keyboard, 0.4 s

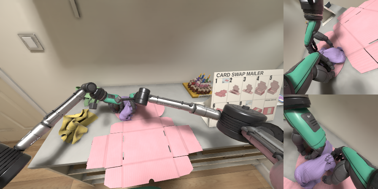R -52 455 402, -12 99 5, -22 -7 97, 68, tips 15 5 124, 21 88 126, 4 89 125, -13 89 122, -27 90 109. L -143 471 379, 0 100 1, -96 1 -29, 3, tips 14 -38 124, 21 -55 125, 4 -57 125, -13 -57 122, -27 -60 109. Base. Head -6 33. Camera 489, 1 66 75, 100 -1 0

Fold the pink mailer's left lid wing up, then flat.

R> f5 s1 L> z11 thumb 1 2 0 index 0 -1 0
